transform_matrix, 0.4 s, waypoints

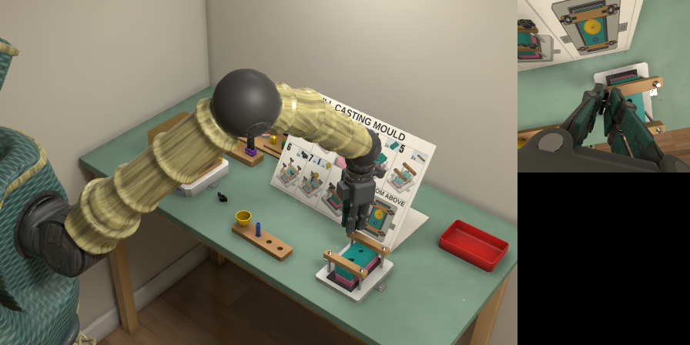R 559 -663 113, 1 0 -100, -67 -74 0, 13. Base. Camera -669 -1052 1230, 70 38 -60, 47 -88 0
matrix: 0.739 -0.674 0.008 0.559 -0.674 -0.739 -0.001 -0.663 0.006 -0.004 -1.000 0.113; gripper: 0.013
base: 0.000 0.000 0.000

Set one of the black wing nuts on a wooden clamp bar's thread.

matrix: 0.738 -0.674 0.008 0.560 -0.674 -0.738 -0.001 -0.663 0.007 -0.005 -1.000 0.104; gripper: 0.000
